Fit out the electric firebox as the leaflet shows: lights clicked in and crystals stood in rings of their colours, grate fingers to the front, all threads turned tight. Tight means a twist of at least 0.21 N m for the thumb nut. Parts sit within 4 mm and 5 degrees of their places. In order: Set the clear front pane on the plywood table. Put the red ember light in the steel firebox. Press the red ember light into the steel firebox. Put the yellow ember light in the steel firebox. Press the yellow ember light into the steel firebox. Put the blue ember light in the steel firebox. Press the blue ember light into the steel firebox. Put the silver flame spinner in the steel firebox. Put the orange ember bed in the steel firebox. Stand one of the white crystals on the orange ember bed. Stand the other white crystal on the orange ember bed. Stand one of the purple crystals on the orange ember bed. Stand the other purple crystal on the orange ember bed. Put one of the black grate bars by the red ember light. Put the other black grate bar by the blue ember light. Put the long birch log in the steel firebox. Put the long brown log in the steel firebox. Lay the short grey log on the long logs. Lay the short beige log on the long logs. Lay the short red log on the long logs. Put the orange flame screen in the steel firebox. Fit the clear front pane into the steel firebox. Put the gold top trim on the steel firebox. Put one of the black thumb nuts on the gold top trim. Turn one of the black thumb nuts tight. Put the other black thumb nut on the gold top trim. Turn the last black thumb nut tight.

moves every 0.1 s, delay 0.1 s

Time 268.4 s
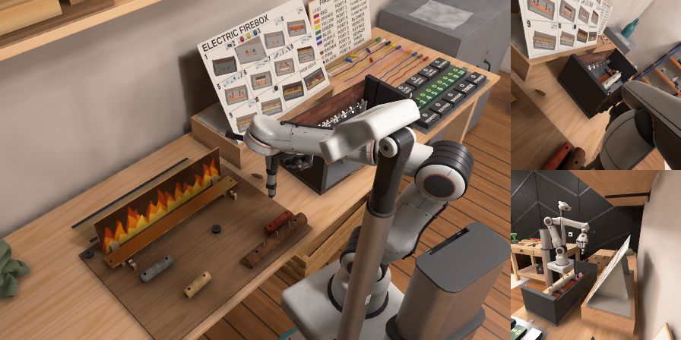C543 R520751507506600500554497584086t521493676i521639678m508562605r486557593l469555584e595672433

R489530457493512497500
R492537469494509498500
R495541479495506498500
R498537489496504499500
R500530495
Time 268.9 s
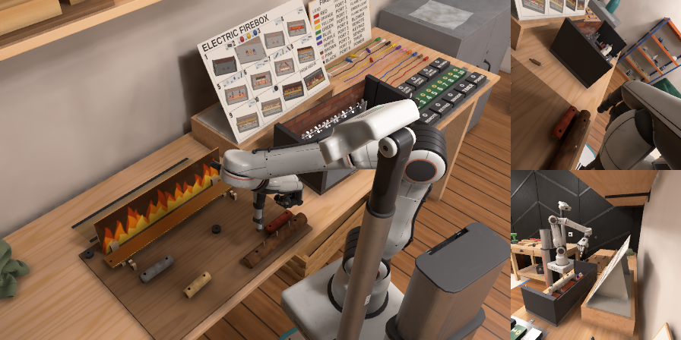C543 R515767487510599493569498572086t521493676i521639678m508562605r486557593l469555584e584669441

R501518498
hold
R501500500
hold
hold
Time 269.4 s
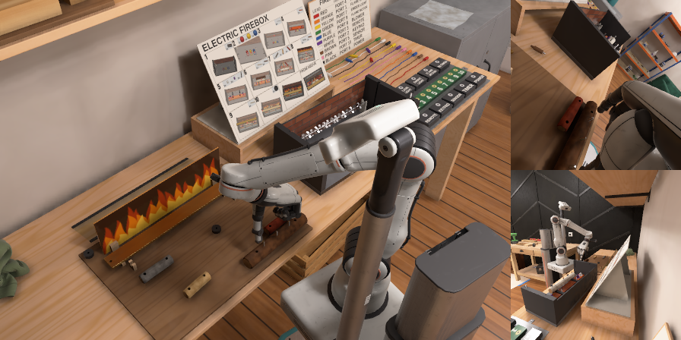C543 R515775486510599491570500571086t521493676i521639678m508562605r486557593l469555584e580668442

hold
hold
R501501501
hold
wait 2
R501506500
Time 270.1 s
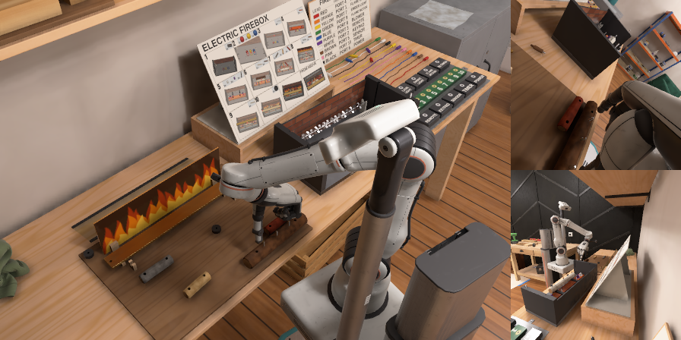C543 R515776486510599490570500571086t521493676i521639678m508562605r486557593l469555584e580668442

R502513500
R501514500
R501511500
R501510500
R501509501
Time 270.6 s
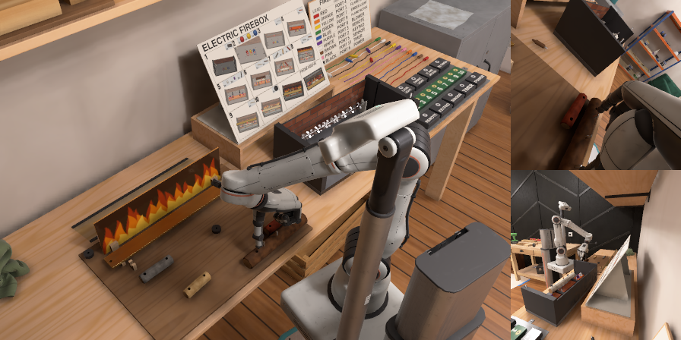C543 R515782486510599490570500571086t521493676i521639678m508562605r486557593l469555584e577668443

R501505501
R500501500500499501500
hold
hold
Rt500505501i500498500
